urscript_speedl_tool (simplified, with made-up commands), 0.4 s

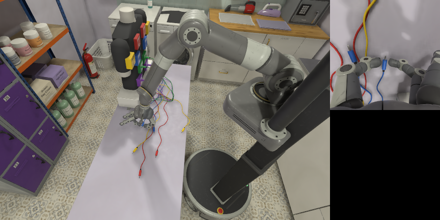R -116 880 606, -14 99 -10, -98 -13 16, 16, tips 0 -21 158, 30 124 157, 0 18 160, -30 124 157. Base. Camera 887, 3 76 64, 100 -3 0

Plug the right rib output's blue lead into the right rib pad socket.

speedl(in_tool([-0.009, 0.003, -0.007, -0.02, 0.67, -0.01]), a=5)
rq_move(229)
set_thumb([0.000, 0.003, 0.000])
set_index([0.000, 0.000, 0.000])
set_middle([0.000, 0.000, 0.000])
set_ring([0.000, 0.000, 0.000])
set_base([0.000, 0.000, 0.000])
